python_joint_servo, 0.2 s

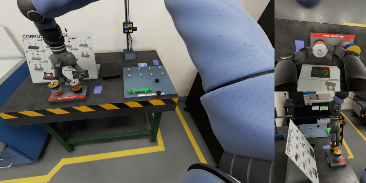R joints 120 9 -115 95 -67 27 100, 755 90 102, 0 0 -100, 25 97 0, 41, tips 0 -35 176, 15 28 178, -15 28 178. Torso joints 510. Base. Camera 133 -34 530, 67 -27 -69, -38 -93 0
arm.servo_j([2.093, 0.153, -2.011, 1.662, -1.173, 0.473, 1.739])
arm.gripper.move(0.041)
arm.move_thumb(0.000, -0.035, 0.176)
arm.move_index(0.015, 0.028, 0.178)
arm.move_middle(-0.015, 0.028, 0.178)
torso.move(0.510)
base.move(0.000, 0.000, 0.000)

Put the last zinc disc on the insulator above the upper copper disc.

arm.gripper.move(0.046)
arm.move_thumb(0.000, -0.037, 0.176)
arm.move_index(0.015, 0.032, 0.178)
arm.move_middle(-0.015, 0.031, 0.178)
